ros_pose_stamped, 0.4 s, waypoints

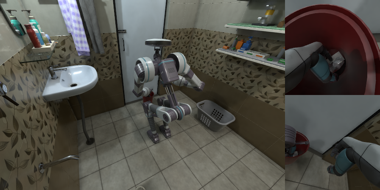R 547 -377 426, 5 -17 -98, 98 -16 8, 40, tips 21 28 153, 30 89 155, 6 88 154. L 646 -194 84, -30 -33 -89, -77 -47 43, 38, tips 21 -18 153, 22 -98 154, 9 -54 93. Base. Camera -782 667 1417, 72 -36 -59, -45 -90 1
right_pose: {position: {x: 0.5471, y: -0.3766, z: 0.4262}, orientation: {x: 0.760, y: 0.644, z: -0.035, w: 0.082}}
right_gripper: {position: 0.0402}
right_thumb: {thumb_x: 0.0211, thumb_y: 0.0279, thumb_z: 0.1533}
right_index: {index_x: 0.0304, index_y: 0.0886, index_z: 0.1546}
right_middle: {middle_x: 0.0062, middle_y: 0.0884, middle_z: 0.1541}
left_pose: {position: {x: 0.6455, y: -0.1937, z: 0.0840}, orientation: {x: 0.855, y: -0.466, z: -0.055, w: 0.223}}
left_gripper: {position: 0.0383}
left_thumb: {thumb_x: 0.0213, thumb_y: -0.0176, thumb_z: 0.1533}
left_index: {index_x: 0.0216, index_y: -0.0981, index_z: 0.1543}
left_middle: {middle_x: 0.0089, middle_y: -0.0544, middle_z: 0.0930}
base: {forward: 0.0000, left: 0.0000, turn_left: 0.000}

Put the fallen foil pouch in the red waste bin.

right_thumb: {thumb_x: 0.0212, thumb_y: 0.0277, thumb_z: 0.1534}
left_pose: {position: {x: 0.6459, y: -0.1936, z: 0.2304}, orientation: {x: 0.855, y: -0.466, z: -0.055, w: 0.223}}
left_gripper: {position: 0.0377}
left_thumb: {thumb_x: 0.0214, thumb_y: -0.0182, thumb_z: 0.1533}
left_index: {index_x: 0.0217, index_y: -0.0982, index_z: 0.1543}
left_middle: {middle_x: 0.0089, middle_y: -0.0544, middle_z: 0.0931}
base: {forward: 0.0001, left: 0.0000, turn_left: 0.000}
